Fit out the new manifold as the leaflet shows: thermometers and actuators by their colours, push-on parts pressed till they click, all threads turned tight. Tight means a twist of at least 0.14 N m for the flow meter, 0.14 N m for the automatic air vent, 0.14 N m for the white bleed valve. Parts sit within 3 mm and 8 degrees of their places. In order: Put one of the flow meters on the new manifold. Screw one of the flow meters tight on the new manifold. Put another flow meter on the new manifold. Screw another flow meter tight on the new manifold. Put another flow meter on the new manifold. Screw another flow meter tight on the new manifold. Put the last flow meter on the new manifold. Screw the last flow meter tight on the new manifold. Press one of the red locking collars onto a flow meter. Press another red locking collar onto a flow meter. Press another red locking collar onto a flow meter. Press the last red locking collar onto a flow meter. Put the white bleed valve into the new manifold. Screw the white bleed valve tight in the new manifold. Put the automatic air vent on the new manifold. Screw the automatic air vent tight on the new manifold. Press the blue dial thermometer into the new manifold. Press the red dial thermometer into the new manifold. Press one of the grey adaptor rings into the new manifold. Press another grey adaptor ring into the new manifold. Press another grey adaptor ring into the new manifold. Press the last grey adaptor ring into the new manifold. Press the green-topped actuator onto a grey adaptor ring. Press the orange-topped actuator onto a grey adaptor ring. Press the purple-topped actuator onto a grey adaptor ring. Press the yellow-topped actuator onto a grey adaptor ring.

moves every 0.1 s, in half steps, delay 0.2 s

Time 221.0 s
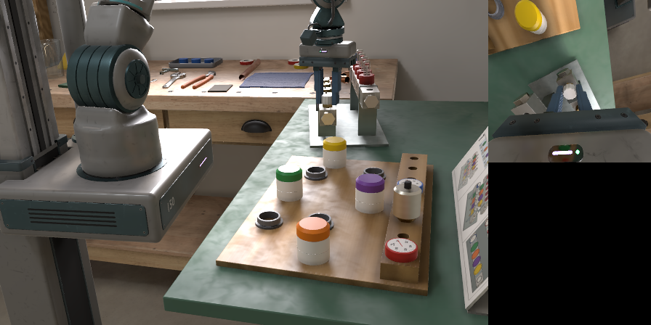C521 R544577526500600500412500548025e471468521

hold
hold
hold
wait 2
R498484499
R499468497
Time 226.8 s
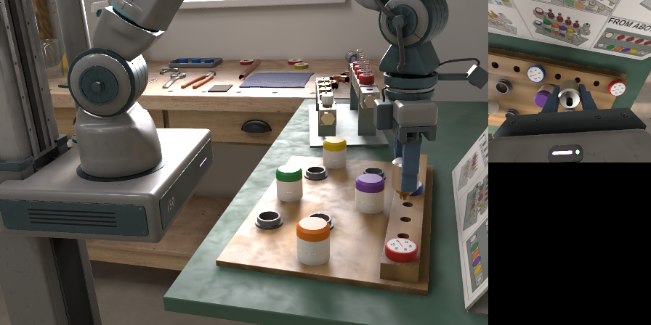C521 R557577427501600500504500400037e495466467

R513462634499424502500
R514464633501424503500
R513466634500422500500
R513470634500422500500e484494535
R512472636500422500500e492498536
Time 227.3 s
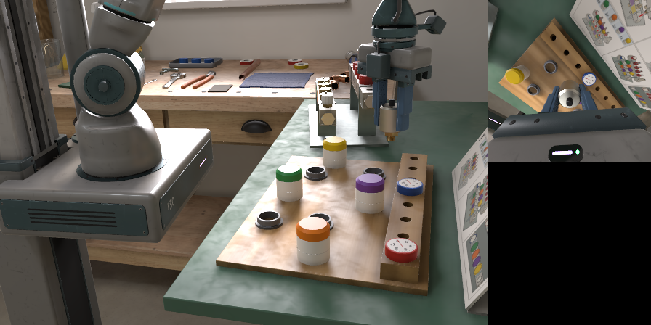C521 R560567462500600499567500425037e486460476

R514476637502422501500e500502532
R513478634502422501500
R513480634500422500500
R514486633500424500500
R514492628500426500500
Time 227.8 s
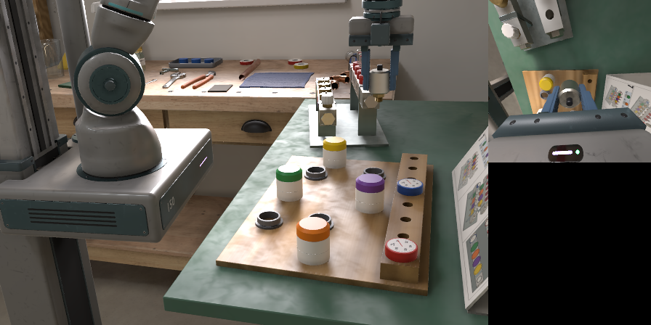C521 R563560497500600500599500487037e487461485

R511502603500440500500
R505512569503462499500
R503514536503480499500
hold
hold
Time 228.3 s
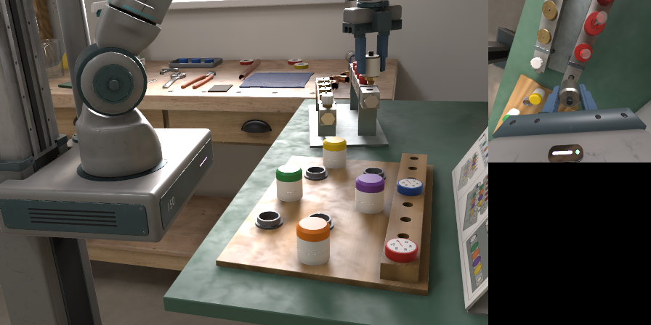C521 R566561524500600500593500538037e492466491

hold
hold
hold
hold
hold
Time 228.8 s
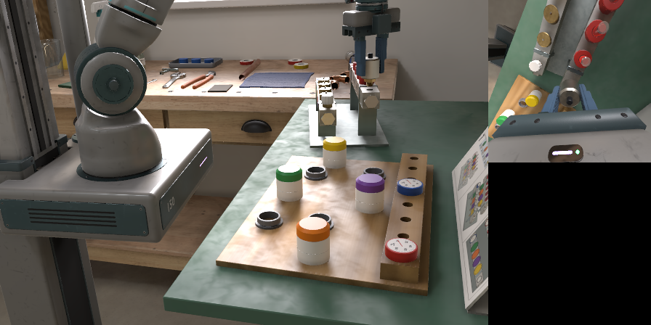C521 R566561524500600500592500539037e492466491

R500508500
R499518502
R499522502
R500520500
R500514500
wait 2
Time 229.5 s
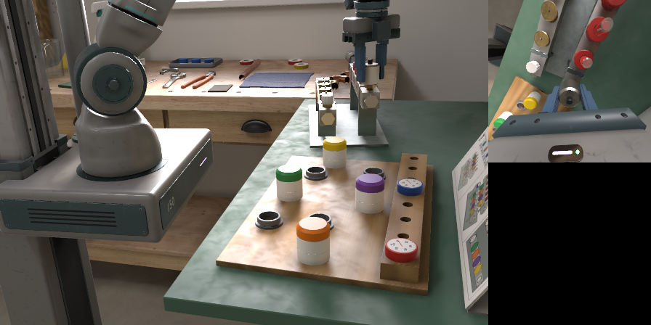C521 R566565524500600500592500539037e494467492

R499508502500522500500
R499508502500550500500
R499508502500580500500
R499510502500602500500e490502530
R499510502500614500500
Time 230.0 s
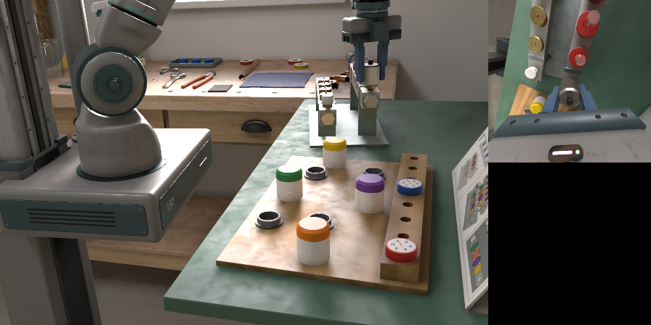C521 R566565524500600500600500509037e493467493

R499510502500616500500
R499510502500616500500
R499510502500618500500
R499510502500618500500
R502510501502618501500
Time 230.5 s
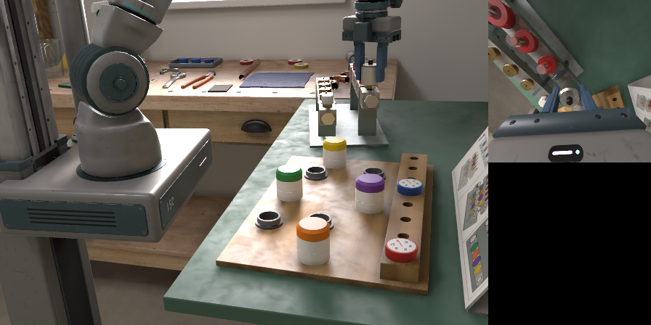C521 R566565524500600499560499420037e490467500

R502510501502616501500e491508533
R502510501500616500500
R500510500500616500500
R500510500500618500500
R500510500500618500500
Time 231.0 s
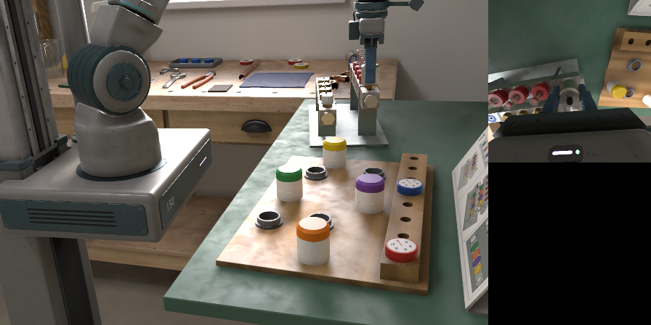C521 R566565524500600499462499408037e488469508

R500510500500618500500
R501510498500616500500e491516538
R501510498500616500500e491518539
R501512498500618500500e491518538
R501512498500614500500e492518536
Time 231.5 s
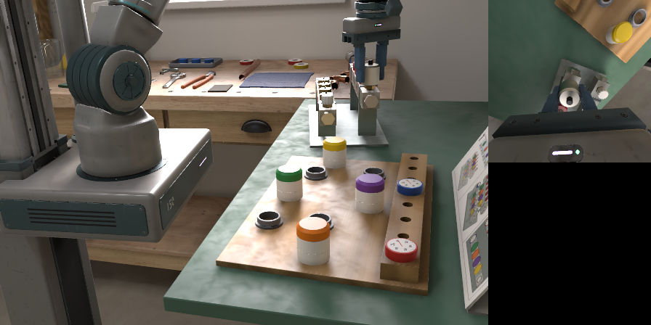C521 R566565524500600499401500486037e485472516

R499512497500594500500e492516531
R499512497500568500510
R499512497500536500508
R501508498501506498500
R500498500501474498500
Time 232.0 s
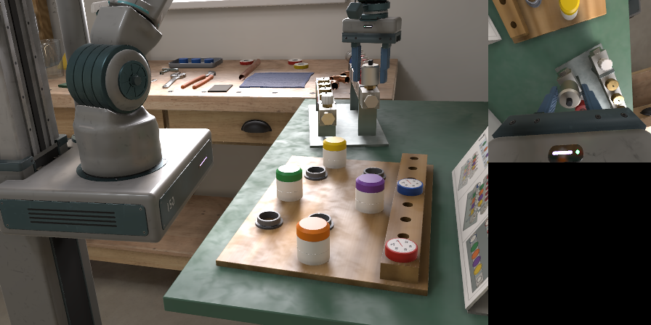C521 R566566524500600500416500554045e484475523

R500498500500450500500
R500498500500422500500
R500500500500400500500
R500498500500388500500
R500498500500386500500
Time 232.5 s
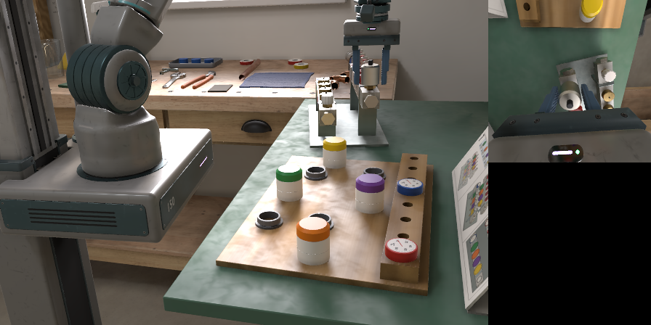C521 R566566524500600500400500504045e485473518

R500498500500386500500
R500500500500386500500e507490473
R500500500500386500500
R500500500500386500500
R501500498500386500500
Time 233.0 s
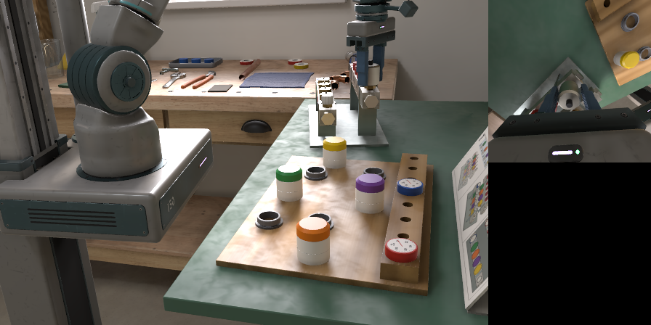C521 R566566524500600499444500417045e487470510

R501498498500386500500
R500498500500386500500
R500500500500386500500e507496477
R498500499500386500500
R500500500500386500500
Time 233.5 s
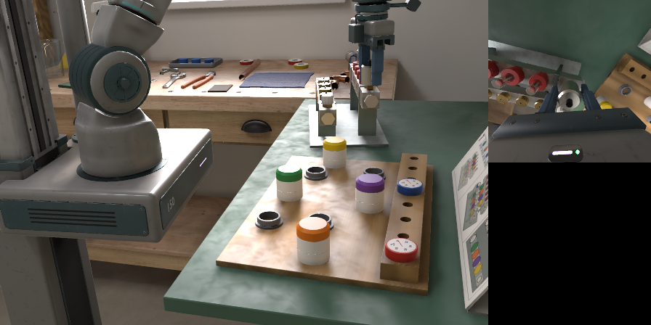C521 R566566524501600500542499409045e490468502

R500498500500386500500
R500498500500386500500
R500500500500386500500
R500500500500390500500
R500500500500408500500
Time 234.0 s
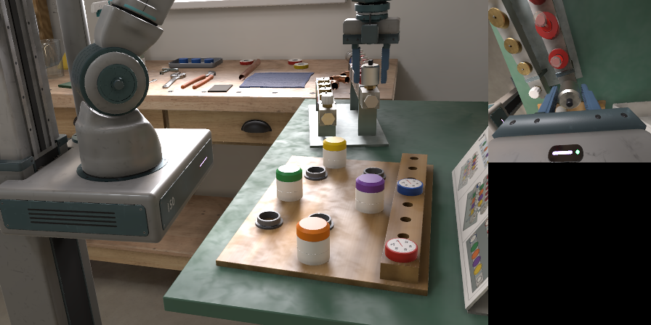C521 R566566524500600500599500489045e493467495

R498500499500432500500
R498500499500464500500e500500500
R500500500500488500500
hold
R500500500500500500489
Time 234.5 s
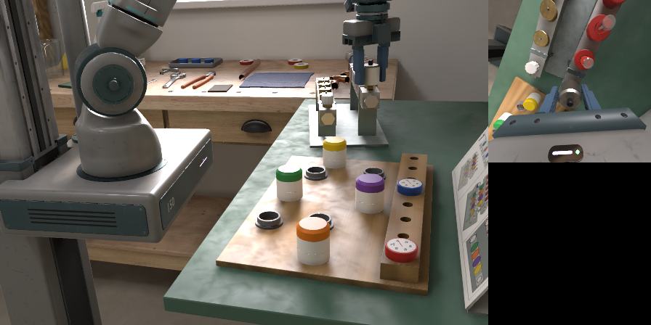C521 R566566524500600500592500539045e494467492

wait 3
R500500500500500500496
hold
hold
R500500500500524500500
R500500500500550500500
R500500500500580500500
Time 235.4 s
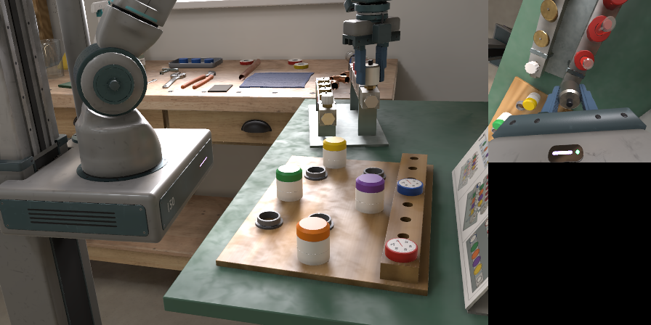C521 R566566524500600500592500538037e494467493

R500500500500602500500
R500500500500612500500
R500500500500614500500
R500500500500616500500
R500500500500616500500
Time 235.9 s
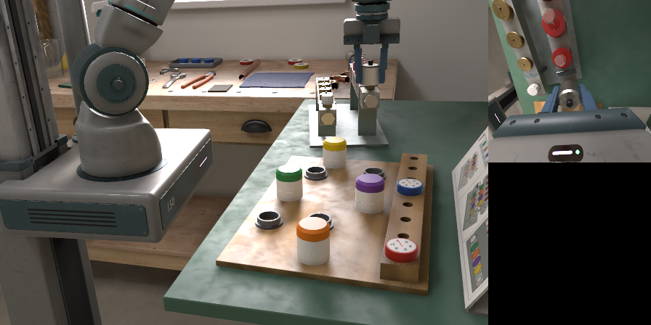C521 R566566524500600500591500459037e492467498

R500500500500616500500e487504532
R500500500500614500500
R500500500500614500500
R500500500500616500500
R500502500500616500500
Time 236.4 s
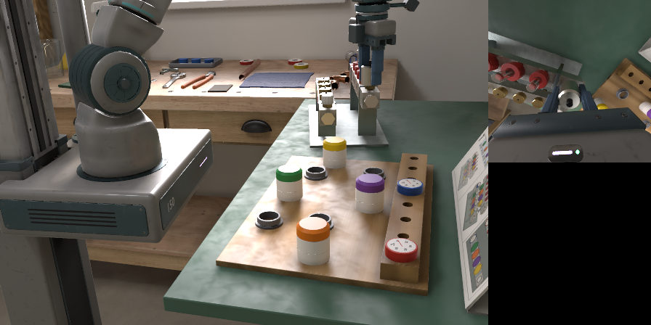C521 R566566524500600499512499401037e489469505

R500502500500616500500
R500502500500616500500e489510534
R500502500500616500500
R500502500500614500500
R500502500500614500500
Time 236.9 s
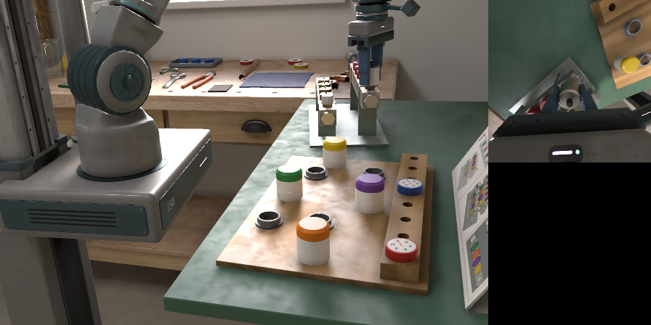C521 R566566524500600499420500440037e486471513

R500502500500616500500e490516537
R500502500500612500500
R500502500500592500500
R500502500500566500510
R500502500500534500508
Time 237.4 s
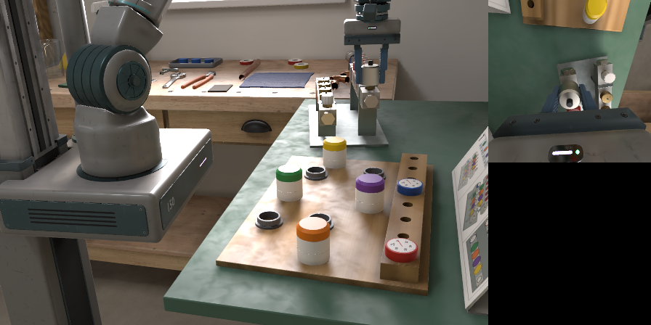C521 R566566524500600500406500535037e484474521

R501502498500504500500
R499500497500474500500
R499498497500450500500
R500498500500420500500
R500498500500398500500
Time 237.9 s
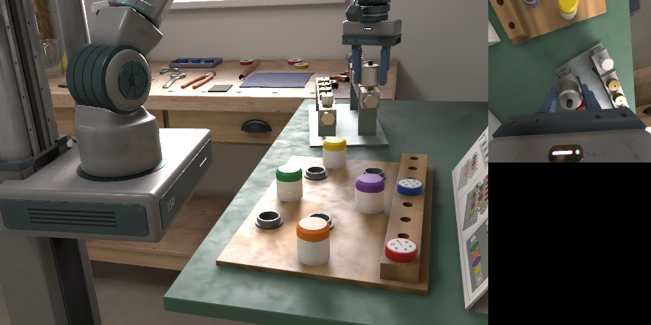C521 R566566524500600500410500544045e484474521

R501498498501388498500e507486471
R500500500500386500500
R500500500500386500500
R500500500500386500500
R499498497500386500500
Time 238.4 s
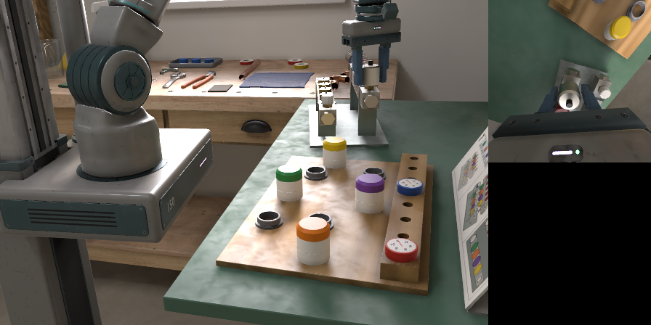C521 R566566524500600499411500455045e486471513

R500498500500386500500
R500500500500386500500
R500498500500386500500
R500498500500386500500e509496478
R500500500500386500500
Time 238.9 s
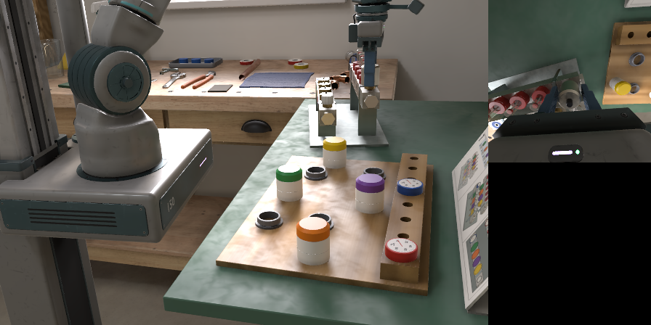C521 R566566524501600500492500400045e489468504

R500500500500386500500
R500498500500386500500
R500498500500386500500
R500500500500386500500
R501500498500386500500
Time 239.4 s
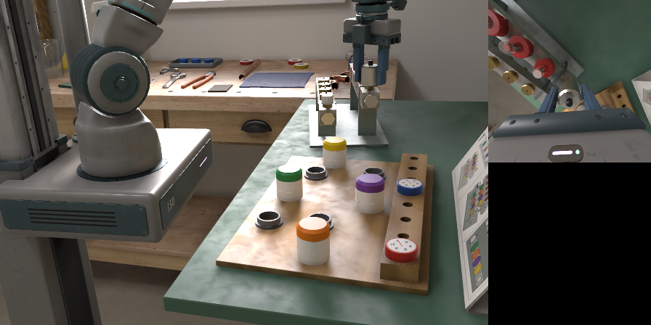C521 R566566524500600500581500442045e492467498

R499498497500390500500
R498500499500408500500e503500486
R499500502500432500500
R499500502500464500500
R501500498500488500500
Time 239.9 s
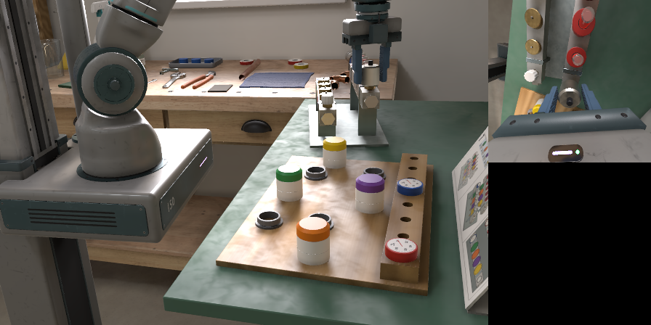C521 R566566524500600500596500530045e494467493

hold
R500500500500500500489
hold
hold
hold
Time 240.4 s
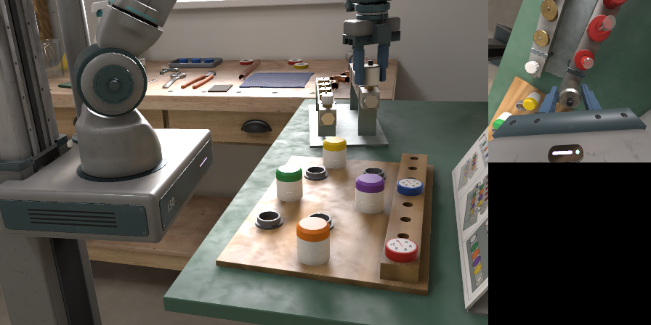C521 R566566524500600500592500540037e494467492

hold
R500500500500500500496
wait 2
R500500500500524500500
R500500500500550500500
R500500500500580500500
R500500500500602500500
R500500500500612500500
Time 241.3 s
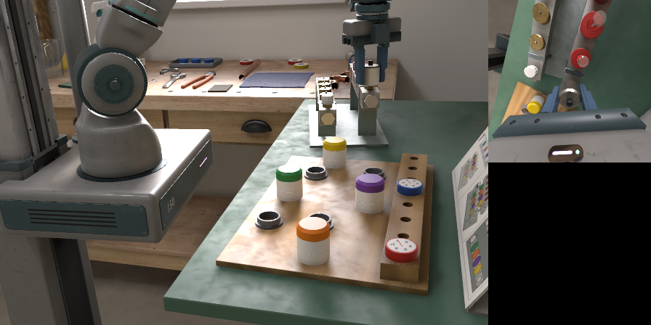C521 R566566524500600500599500517037e493467494

R500500500500614500500
R500500500500616500500
R500500500500616500500
R500500500500616500500e489504532
R500500500500616500500
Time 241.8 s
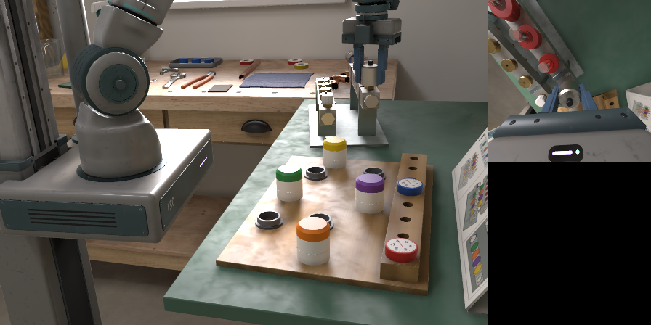C521 R566566524500600500567500426037e491468500

R500500500500616500500
R500500500500614500500
R500500500500614500500
R501500498500616500500e491510533
R501502498500616500500
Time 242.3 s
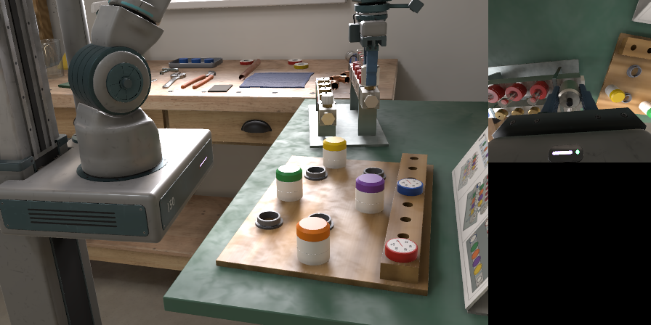C521 R566566524500600500471500404037e488469508

R501502498500616500500
R501502498500614500500
R501502498500614500500
R501502498500616500500e490516537
R501502498500612500500
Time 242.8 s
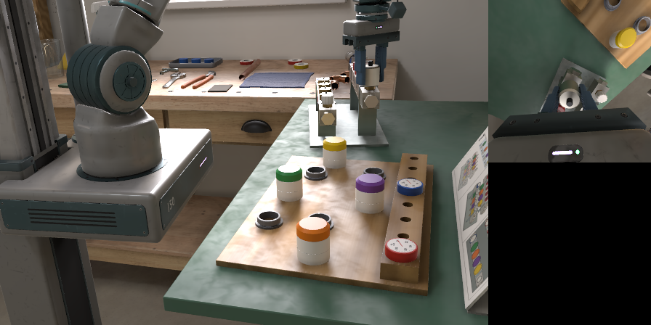C521 R566566524500600500403500476037e485472516

R499502497500592500500
R499502497500566500510
R499502497500534500508
R498502499500504500500
R500500500500474500500
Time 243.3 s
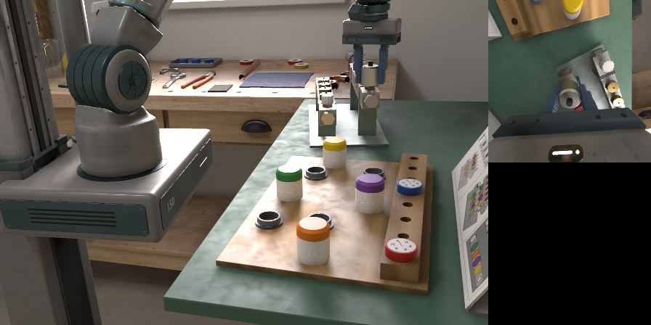C521 R566566524500600499415500553047e484475522

R500498500500450500500
R501498498500420500500
R500500500500398500500
R500500500500388500500e507486471
R500500500500386500500
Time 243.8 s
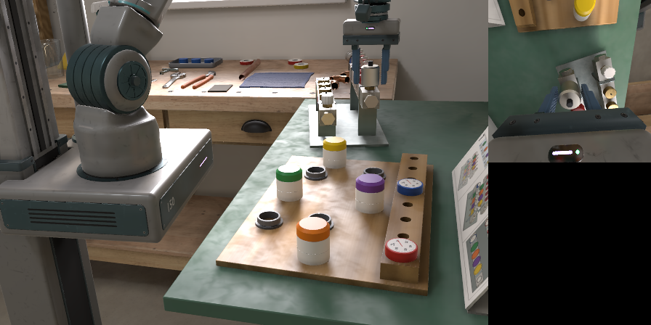C521 R566566524500600499401500514045e485472517

R500498500500386500500
R500498500500386500500
R500498500500386500500
R500500500500386500500
R500500500500386500500e510494476
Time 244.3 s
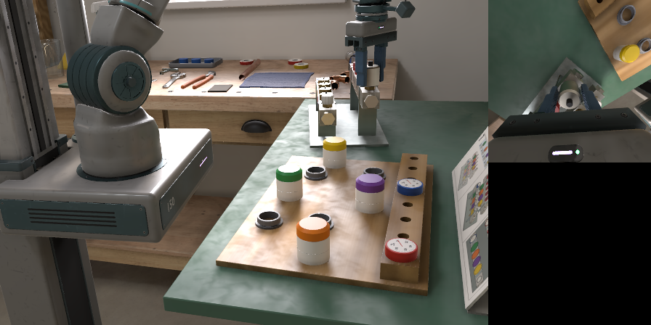C521 R566566524501600499436500423045e488469509

R500500500500386500500
R500500500500386500500
R499500497500386500500
R501498498500386500500
R500498500500386500500
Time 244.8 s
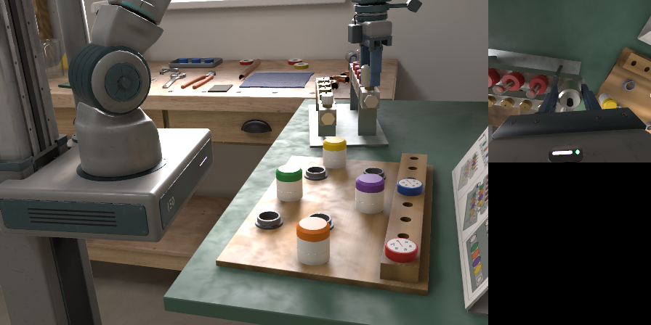C521 R566566524501600500533500406045e490468502

R500500500500386500500
R500500500500386500500e507500481
R500500500498386499500
R499498502498390499500
R500498500500408500500
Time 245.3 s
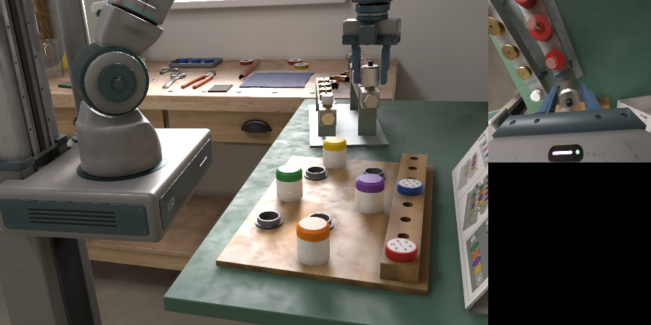C521 R566566524500600500598500479045e493467496

R501500498500432500500
R499500497500464500500
R498500499500488500500
R500500500
R500500500500500500488
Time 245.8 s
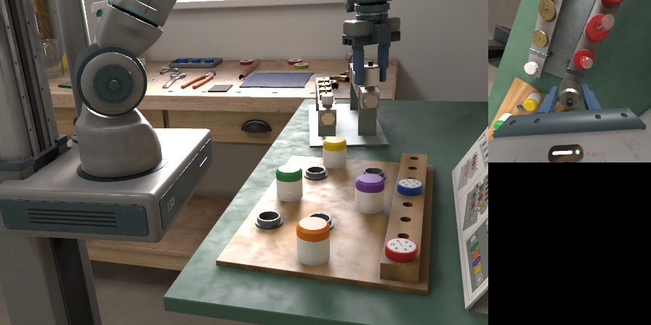C521 R566566524500600500592500539045e494467492

hold
hold
hold
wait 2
R500500500500524500500
R500500500500550500500
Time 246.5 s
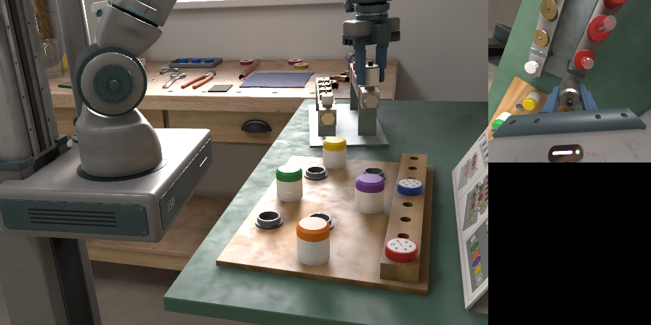C521 R566566524500600500592500540037e494467492

R500500500500580500500
R500500500500602500500
R500500500500612500500
R500500500500614500500
R500500500502616501500e488502530
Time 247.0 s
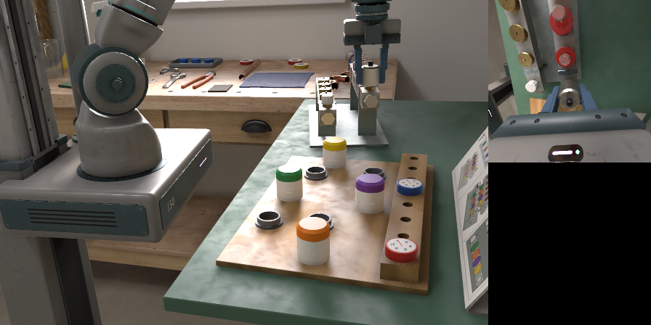C521 R566566524500600499595500469037e492467496

R500500500502616501500
R500500500500616500500
R500500500500616500500
R500500500500616500500
R500502500500614500500
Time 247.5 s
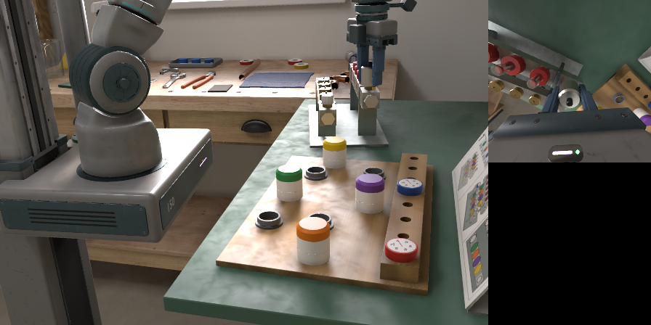C521 R566566524500600499521499402037e489468504

R500502500500614500500
R500502500500616500500e489510534
R501502498500616500500
R501502498500616500500
R501502498500616500500
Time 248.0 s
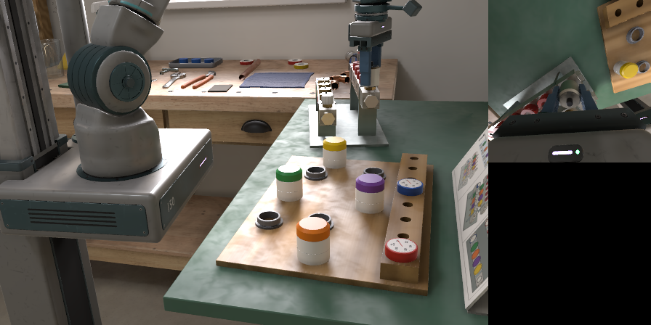C521 R566566524500600500427500432037e487470511

R501502498500614500500
R501502498500614500500e490516537
R501502498500612500500
R499502497500594500500
R499502497500566500510
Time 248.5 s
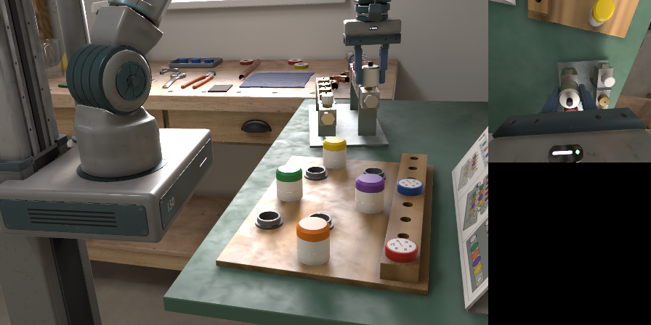C521 R566566524500600500404500527037e485474520

R499502497500532500508
R500502500500504500500
R500500500500474500500
R500500500500450500500
R499498497500420500500
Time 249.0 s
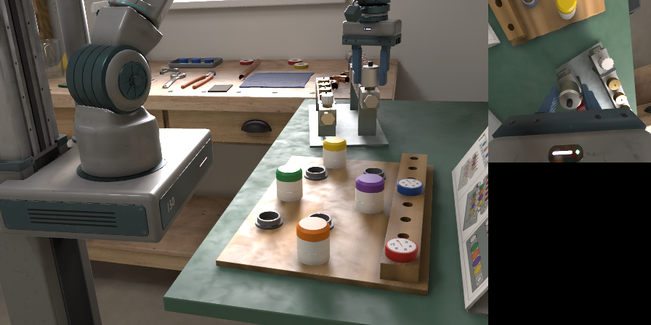C521 R566566524500600500412500548045e484475521

R500498500500398500500
R500498500500388500500
R500500500500386500500e507488473
R500500500500386500500
R500500500500386500500
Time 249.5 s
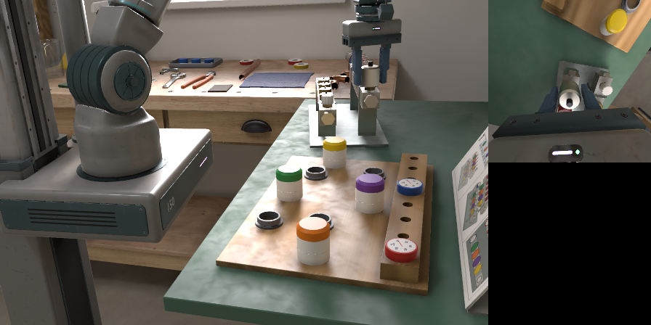C521 R566566524500600500407500464045e486471514

R500498500500386500500
R500498500500386500500
R500500500500386500500
R500500500500386500500
R501500498500386500500e507494477
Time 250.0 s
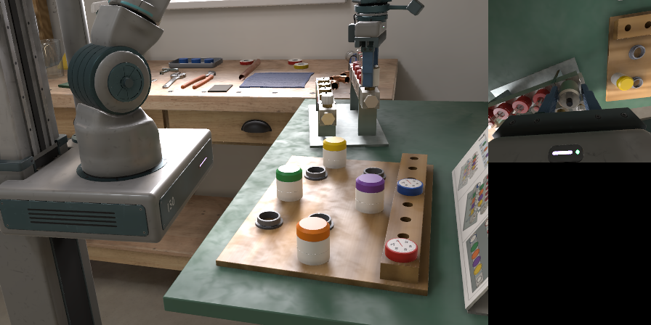C521 R566566524500600499482499402045e489469506

R498500499500386500500
R500500500500386500500
R500498500500386500500
R501498498500386500500
R500500500500386500500
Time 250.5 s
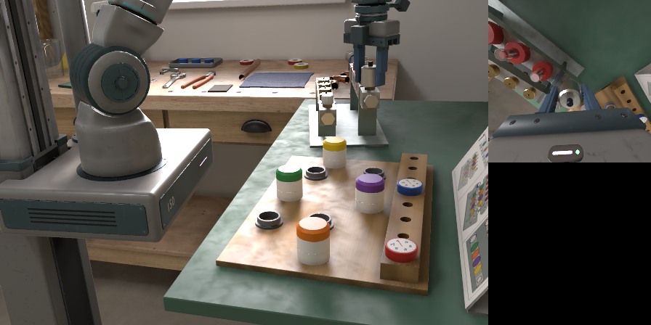C521 R566566524500600500575500434045e491467499

R500500500500386500500
R500500500500390500500
R500498500500408500500e506500485
R500500500500432500500
R500500500500464500500
